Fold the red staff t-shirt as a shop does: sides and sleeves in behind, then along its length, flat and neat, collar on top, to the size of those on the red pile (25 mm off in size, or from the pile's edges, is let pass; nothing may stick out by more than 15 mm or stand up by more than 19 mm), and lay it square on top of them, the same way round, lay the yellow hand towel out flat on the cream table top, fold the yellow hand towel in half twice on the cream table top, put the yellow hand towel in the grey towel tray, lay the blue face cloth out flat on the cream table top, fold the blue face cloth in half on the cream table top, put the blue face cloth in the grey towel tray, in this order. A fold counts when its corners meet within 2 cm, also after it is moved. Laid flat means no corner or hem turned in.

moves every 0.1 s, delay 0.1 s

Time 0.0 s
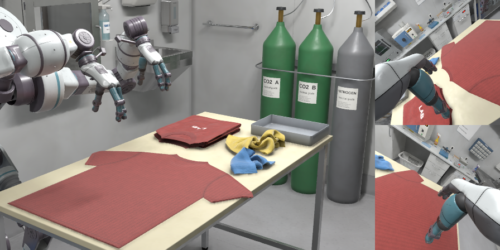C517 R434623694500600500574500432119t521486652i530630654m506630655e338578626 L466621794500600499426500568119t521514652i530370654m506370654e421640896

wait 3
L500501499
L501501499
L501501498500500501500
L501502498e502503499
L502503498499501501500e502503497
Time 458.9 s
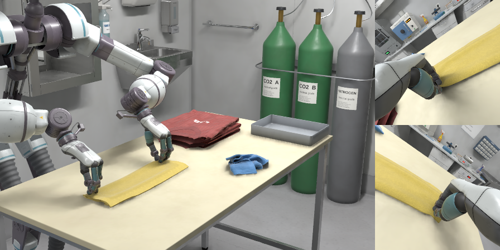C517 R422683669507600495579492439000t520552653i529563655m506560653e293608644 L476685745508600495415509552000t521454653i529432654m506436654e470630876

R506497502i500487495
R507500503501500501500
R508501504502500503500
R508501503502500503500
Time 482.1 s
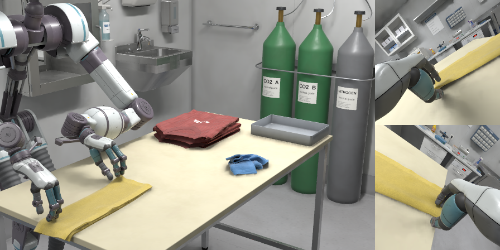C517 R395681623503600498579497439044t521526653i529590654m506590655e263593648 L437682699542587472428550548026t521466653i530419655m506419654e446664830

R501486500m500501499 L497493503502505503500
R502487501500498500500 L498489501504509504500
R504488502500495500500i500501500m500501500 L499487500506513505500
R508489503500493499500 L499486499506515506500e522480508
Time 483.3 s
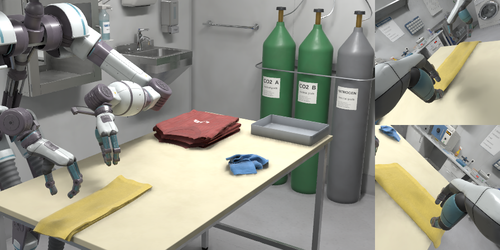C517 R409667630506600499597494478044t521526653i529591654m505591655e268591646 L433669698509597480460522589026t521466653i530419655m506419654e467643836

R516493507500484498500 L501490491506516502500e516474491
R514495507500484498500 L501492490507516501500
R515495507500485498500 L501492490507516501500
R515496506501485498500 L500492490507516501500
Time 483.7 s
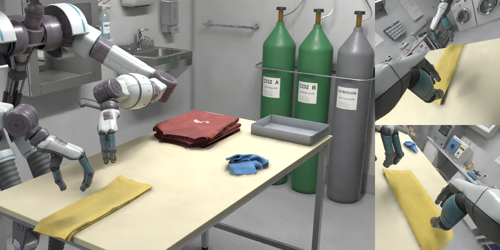C517 R416664633509600500600491502044t521526653i529591654m505591655e274592644 L433665695504599488482513598026t521466653i530419655m506419654e473633832

R515496506501484498500 L500492489507516501500
R515497506501484498500 L500493488507516500500
R515497507501483497500 L501493488506516500500
R515497507502483497500 L501493488506515500500
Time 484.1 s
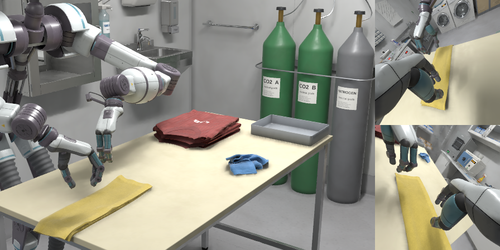C517 R423662636512599504596487525044t521526653i529591654m505591655e281596643 L433662691502600498506502600026t521466653i530419655m506419654e477623824

R516497507502483497500 L500493489506514500500
R516497506502483497500e525509498 L500494489506514499500e502482478
R515498506502483497500 L500495489505514499500e501483478
R516497506502483497500 L500494489505513499500
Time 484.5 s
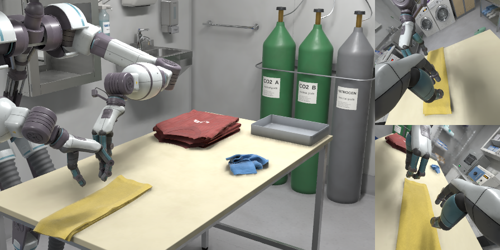C517 R429660639515598510585482549044t521526653i529591654m505591655e291601642 L433659686504600506528493596026t521466653i530419655m506419654e479615815

R516498507502483497500 L499496490506513499500
R515497506502484497500 L500495490505512499500
R513498505502486497500 L500496491504510499500
R510499504501490498500 L500497494503507499500
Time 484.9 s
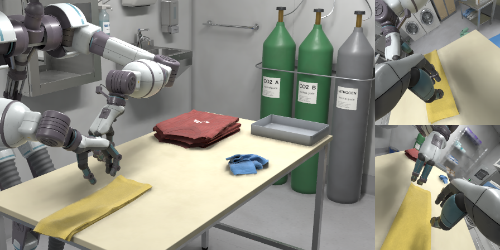C517 R436659642517597517569476568044t521526653i529591654m505591655e303606642 L433657682507599512545486588026t521466653i530419655m506419654e478610805

R506500503501493499500 L500498497502505500500
R502499502
L500499499
hold
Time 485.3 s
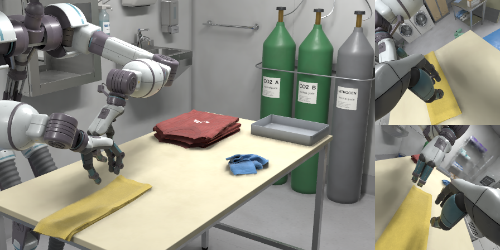C517 R438659643517596520563474573044t521526653i529591654m505591655e310608643 L433656681508599514550483585026t521466653i530419655m506419654e477608801

hold
hold
B500498500
B500494500
B500488500
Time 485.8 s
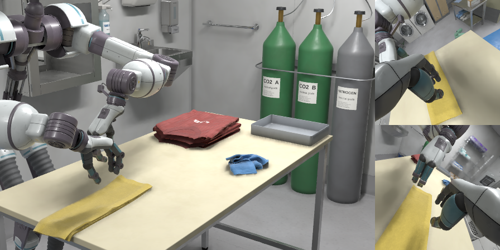C517 R438659643517597520563474573044t521526653i529591654m505591655e310608642 L433656680508599514550484585026t521466653i530419655m506419654e476608801

L499500499501500499500 B500484500
R499501498 B500480500
B500476500
L500501500 B500473500
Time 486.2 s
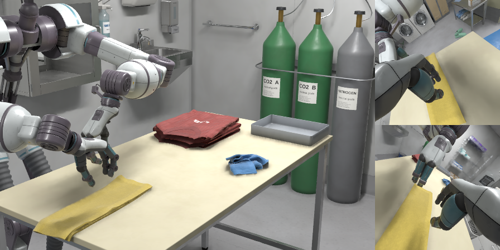C517 R434659637517597520563474573044t521526653i529591654m505591655e306608637 L429656674509598515550483585026t521466653i530419655m506419654e473608795

B500470500
B500467500
L499500499 B500465500
B500464500
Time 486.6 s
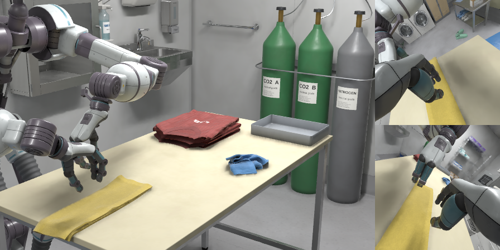C517 R426659626517597520563474573044t521526653i529591654m505591655e298608627 L421656664509598515550483585026t521466653i530419655m506419654e465608785

B500463499
B500463499
B500463500
B500463500
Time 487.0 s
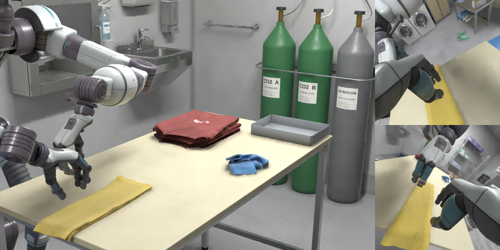C517 R415659611517597520563474573044t521526653i529591654m505591655e286608610 L410656648509598515550483585026t521466653i530419655m506419654e453608768

B500464500
B500466500
B500469500
B500471500
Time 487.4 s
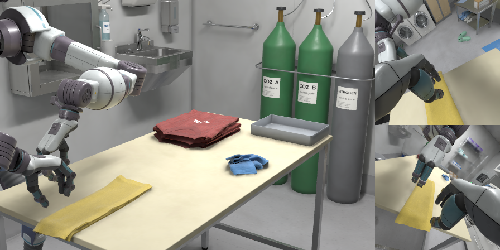C517 R407659600517596520563474573044t521526653i529591654m505591655e280608601 L402656637509598515550482585026t521466653i530419655m506419654e447608759

B500474500
B500478500
B500482500
B500486500
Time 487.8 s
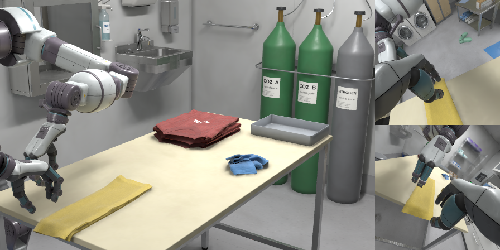C517 R401659591517596520563474573044t521526653i529591654m505591655e273608592 L396656629509598515550482585026t521466653i530419655m506419654e440608749

B500491500
B500496500
hold
hold
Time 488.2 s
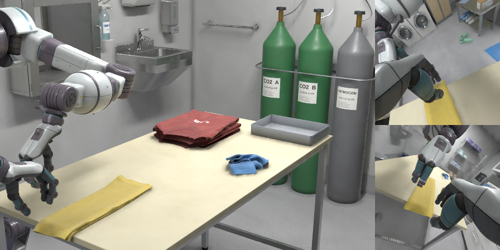C517 R399659588517596520563474573044t521526653i529591654m505591655e270608588 L394656626509598515550482585026t521466653i530419655m506419654e437608746

hold
hold
hold
hold
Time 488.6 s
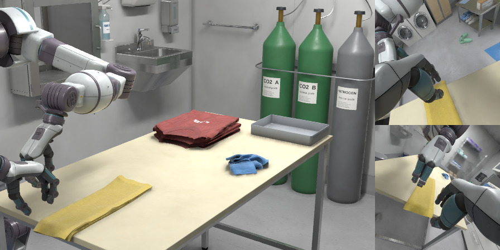C517 R399659589517597520563474573044t521526653i529591654m505591655e270608588 L394656626509598515550483585026t521466653i530419655m506419654e437608746

hold
hold
R500501500501500499500t500498500i500502500m500502500 L499501498501500499500t500503500i500496500m500497500
R500502499502499498500 L498502495502501499500t500507500i500493500m500493500
R500505498504499497500 L496504491504501498500t500509500i500490500m500490500
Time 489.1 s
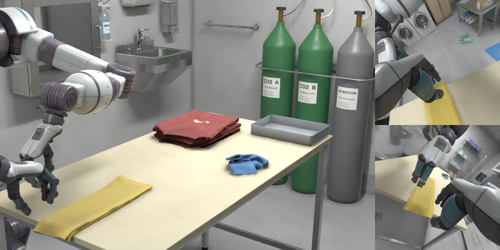C517 R399659589518596521563473573046t521525653i529592655m505592655e270608588 L394656626510598516550481584030t521467653i530417655m506417654e437607744

R500507497505499496500 L494506488506501496500t500511500i500489500m500489500
R500509496506498495500 L493508485507502495500t500510500i500490500m500491500
R499509496507498495500 L492509483508503494500i500494500
R499511496508498494500 L492510481509503494500t500503500
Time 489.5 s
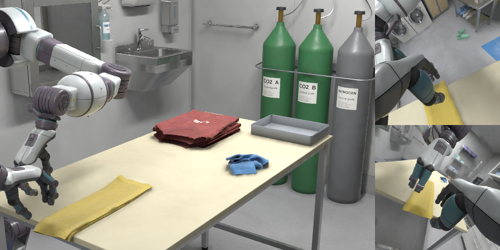C517 R399662588524593529559463572048t521524653i530593655m505593655e272613590 L392659621515596525551471581055t521480653i530404655m506404654e432605732

R500512496509497493500 L491511480509502493500
R501513496509497493500 L491512481510502493500
R501513496509498493500 L492512482510502493500
R500513497509498493500 L494512484509502493500
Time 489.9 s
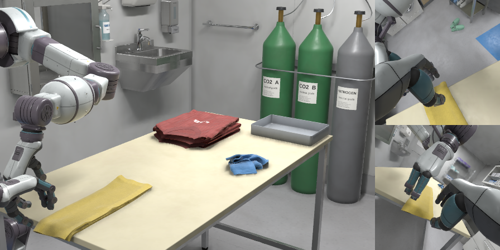C517 R399666587530586540552449569048t521524653i530593655m505593655e275619592 L389663614524590536550457575058t521481653i530403655m506403654e424602719

R500513497508498494500e513513507 L494512486509502493500
R501513497507499495500e513510506 L496512489508502494500
R501512498507499495500 L498512492507501494500
R501513500506500495500 L500513496506501495500
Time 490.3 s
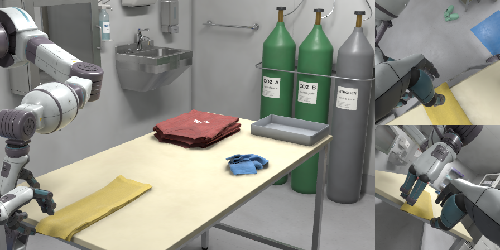C517 R400671586537577552545436562048t521524653i530593655m505593655e280625596 L387668608533581548548442566058t521481653i530403655m506403654e413600705

R503513502505500496500e511516510 L500513498505501495500
R503513503505500496500e514518512 L501514499505500495500
R505514506506500496500e515517513 L502515499506500496500
R506515507506500497500e516517513 L502517500506500496500
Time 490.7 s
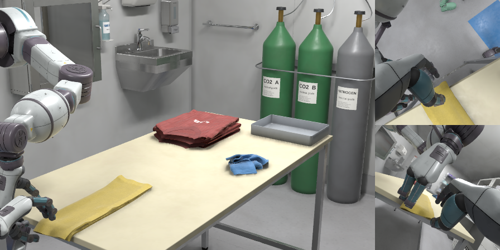C517 R401677587543568559540427556048t521524653i530593655m505593655e287634602 L387675607540573556543432559058t521481653i530403655m506403654e403601697

R507517508505500497500e517519515 L501519501505500495500
R508516508505500496500e518516514 L502518500505500495500
R508514509505500496500 L502516500505500496500e481513491
R507514509504500497500 L502516501505500497500e482515493
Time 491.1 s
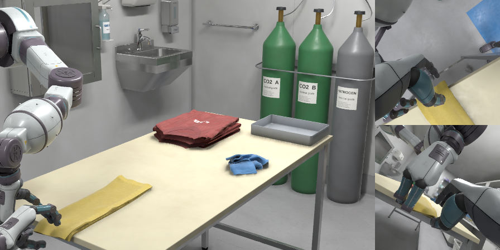C517 R404682589546561564536421550048t521524653i530593655m505593655e293639606 L388681608543566561538425554058t521481653i530403655m506403654e398603694

R507513509504500497500 L501515501504501497500
R506511508503500498500 L502512501503501497500
R505509507503500498500 L501510501503500497500
R504506504 L501508501502500498500
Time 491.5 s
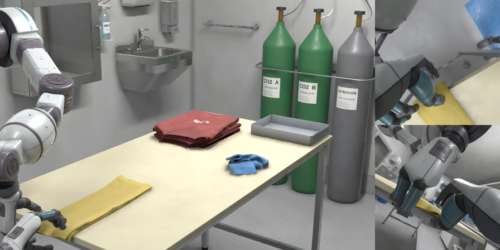C517 R407688593549555568532417545048t521524653i530593655m505593655e299643610 L389687608546560565535420549058t521481653i530403655m506403654e391607691

R503504503501500499500 L500505500501501499500
L501502500
hold
hold
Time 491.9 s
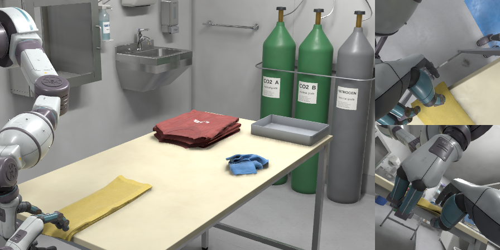C517 R408690595550553569531415543048t521524653i530593655m505593655e302643612 L390690609548558566534418547058t521481653i530403655m506403654e388608689

R501500501 L501500501
R503501504 L503501503
R505501507 L505501506
R506501508 L506502509500499500500
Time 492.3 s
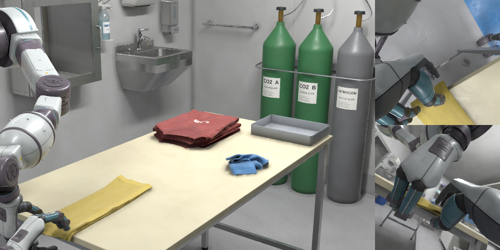C517 R409690596550553569531415543048t521524653i530593655m505593655e302644612 L390690610548558566534418547058t521481653i530403655m506403654e389609690

R507501509 L507502510
R507501510 L508502511
R507501511500499500500 L507502510
R507501509e503505507 L507502510
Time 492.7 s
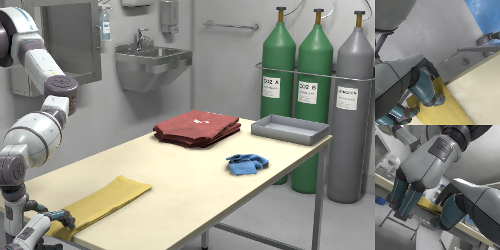C517 R412690600550553569531415543048t521524653i530593655m505593655e302645614 L393691614547558566533418547058t521481653i530403655m506403654e395610694

R506501507e502506506 L505502507
R503500505e500504503 L504501505
R501498502 L502498502
R500496500 L500495500
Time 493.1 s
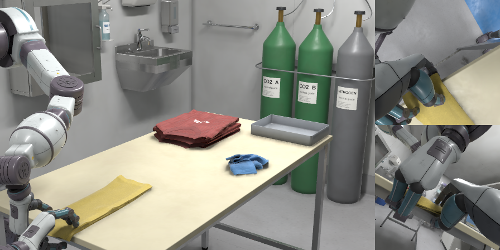C517 R414690603549553569531415543048t521524653i530593655m505593655e303647615 L396691617547558567533418547058t521481653i530403655m506403654e399610697

R500495500 L500493500
R500493500 L500491501
R500492500 L501490501
R500491500 L501490501
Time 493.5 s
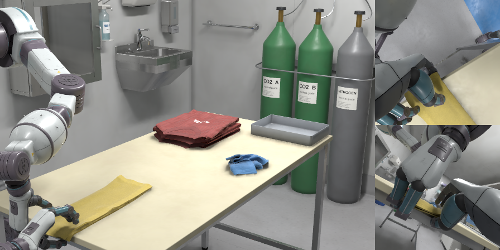C517 R414688603549553569531415543048t521524653i530593655m505593655e301647615 L395688617547558566533418547058t521481653i530403655m506403654e400609698

R501492501 L500490500
R501493501 L500490500e503492499
R500494500 L501492500
R500495500 L501494500
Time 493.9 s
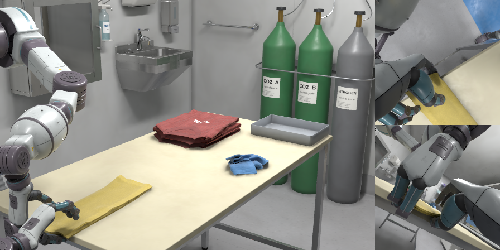C517 R414684603549553569531415543048t521524653i530593655m505593655e299647614 L396683617547558566533418547058t521481653i530403655m506403654e402607698

R500498500 L500497501
hold
L500500500
hold
Rt500502500i500499500m500498500 Lt500497500i500502500m500502500
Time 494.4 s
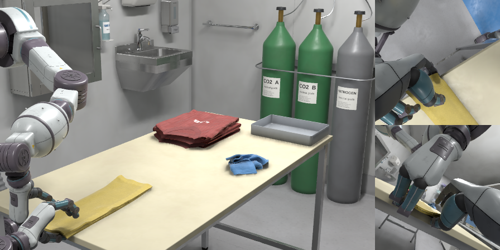C517 R414683603549553569531415543048t521524653i530593655m505593655e299647614 L396682617547558567533418547058t521481653i530403655m506403654e402606698

Rt500505500i500495500m500495500 L499501499501500499500t500494500i500505500m500505500
R499501499500501501500m500495500 L499502499i500505500
R499502498t500504500i500495500m500495500 L498503498t500495500i500506500m500505500
R498502498t500498500i500495500m500495500 Lt500496500i500506500m500505500
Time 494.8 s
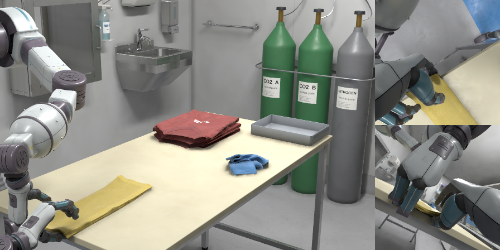C517 R414684603549553569532415543039t522528653i529588655m505588655e298647614 L396683617548557567533418546048t521476653i530408655m506408654e401606697

R499502499i500495500m500495500 L499502499t500496500i500506500m500505500
R499502499i500495500m500495500 L499502499t500496500i500506500m500505500
R499502499t500499500i500495500m500495500 L499502498t500496500i500506500m500499500
R499502499i500495500m500495500 L499502498t500496500i500506500m500498500
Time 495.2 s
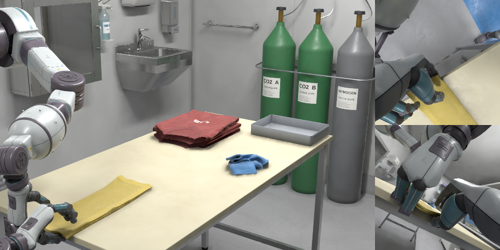C517 R414685602549553569532415543035t521526653i529582655m506582655e298647614 L395684616548557567533418546037t521471653i530415655m506413654e400606696

R499502499i500495500m500494500 Lt500495500i500506500
R499501498i500495500m500494500 L499501499t500495500i500506500
R499501498i500495500m500494500 L499502498t500495500i500504500
R499502499i500495500m500494500 L499502498t500495500i500501499
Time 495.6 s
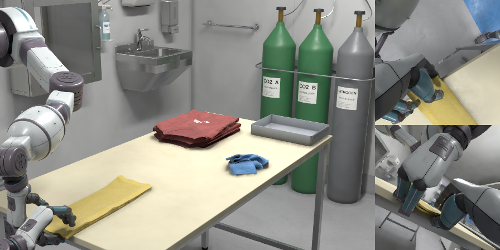C517 R413685602549553569532415543029t521526653i529576655m506575655e299647614 L395684616548557567533418546030t522467653i530421655m506411654e399606696

R499503499i500495500m500494500 L499502499t500495500
R499502498i500495500m500494500 L499502499t500495500
R499501498i500494500m500494500 L499502499t500495500
R499501499i500494500m500494500 L499502498t500496500i500499500
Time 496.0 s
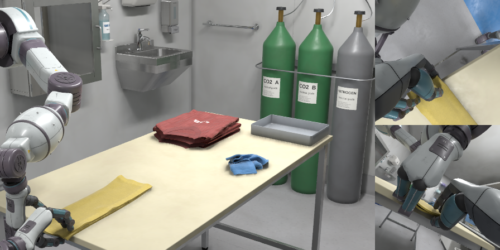C517 R413686601549553569532415543022t521526653i529570655m506568655e299647614 L394685615548557567533418546023t522460653i530422654m506411654e398607695

Ri500494499m500494499 L499502498t500496500
Ri500494499 L498502498t499496500
Rt500511499i500496498m501497498 Lt499496500i500499500
Rt501517497i500493497m501495497 L499502499500501500500t500496500
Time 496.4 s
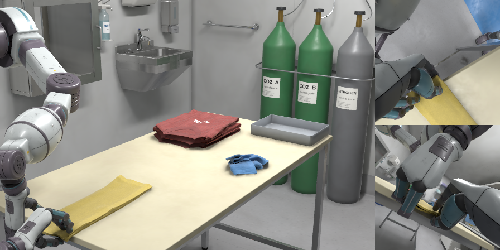C517 R412686601549553569532415543016t521526653i529563655m505562655e299647614 L394686614548557567533418546018t521455654i530421654m506411654e396607694

Rt501521496i500490496m501493497 Lt500496500
L499501499t500495500i500499500
R500502500500500500500t501514497i499490496 Lt500495500
Rt501514497i499489496 Lt500495499
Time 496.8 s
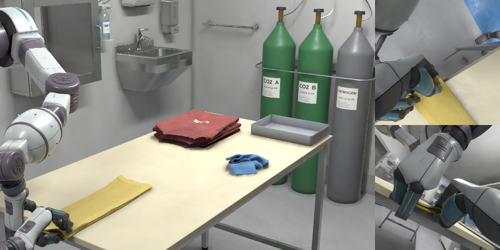C517 R413686601549553569531415543004t522537652i530561654m506561655e299647614 L393686614548557567533418546014t521451654i530420654m506411654e396608694

Rt501515497 Li500501500m500501500
Lt501490496i500505499m500503499
Rt501516496 Lt501485495i500509498m500505499
Lt502485494i500509497m500505498
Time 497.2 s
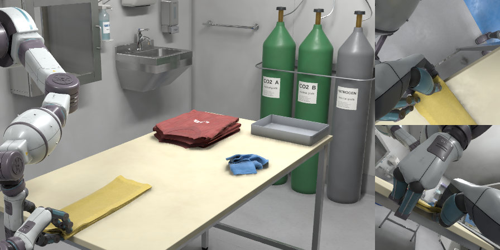C517 R412686601550553569531415543004t521537653i530561654m506562655e299647614 L393686614548557567533418546009t522446653i530421654m506412654e396608694

Li500509497m500504499
hold
hold
R500499500499500501500 L501497500499500501500
R500495500498500502500 L501493500497499502500
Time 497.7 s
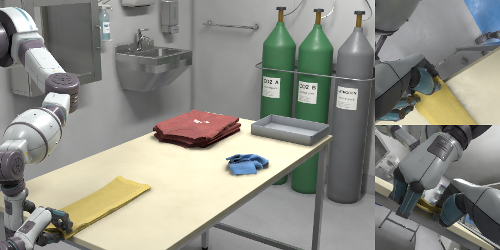C517 R412686601550553569531415543004t521537653i530561654m506562655e299647614 L393686614548557567533418546005t522444652i530421654m506417653e396608694

R501492501497499502500 L501490501496499503500
R501491501497499502500 L501489502497500503500
R502489502497500502500e490494492 L502488502497500502500t501487495
R501488502496500503500 L502488502497500502500
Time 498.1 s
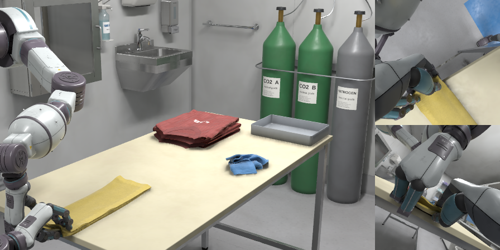C517 R413683601547557567533418546003t521538653i530561654m506561655e297646612 L393683614546561564536421550005t522444652i530421654m506417653e401606697

R501486501496500503500 L502488502497499503500
R502485503496500502500 L502487503497499503500e514493510
R503485504496500503500 L503486504496500503500
R503485505496500503500 L503484505495500504500
